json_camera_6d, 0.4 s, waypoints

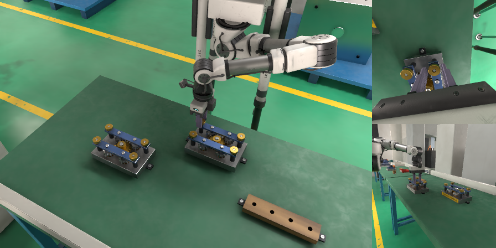R 57 -12 1103, 1 69 73, 43 -66 62, 34. Base. Camera 887, -1 -69 -73
{"arm": {"position": [0.057, -0.012, 1.103], "rotation": [-0.904, -0.308, 0.296, 0.427, -0.660, 0.618], "gripper": 0.034}, "base": [0.000, 0.000, 0.000]}

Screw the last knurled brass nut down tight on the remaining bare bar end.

{"arm": {"position": [0.058, -0.013, 1.103], "rotation": [-0.904, -0.308, 0.297, 0.428, -0.659, 0.618], "gripper": 0.019}, "base": [0.000, 0.000, 0.000]}
